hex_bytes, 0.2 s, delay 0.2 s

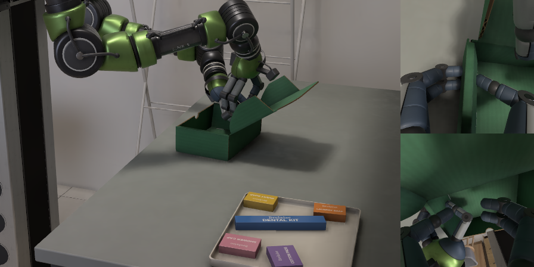R 103 479 1459, -11 99 5, -60 -3 -80, 41, tips 0 -30 130, 12 28 131, -12 28 131. L 126 542 1522, 56 74 -36, -44 -10 -89, 17, tips 0 19 127, 12 -14 130, -12 -15 129. Base. Camera 558, 1 35 94, 100 -2 0

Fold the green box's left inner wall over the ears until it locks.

800800800800800800AE18008008008008008008008008008087FB8027E28127E9FC7800800800800800800800800800800800800
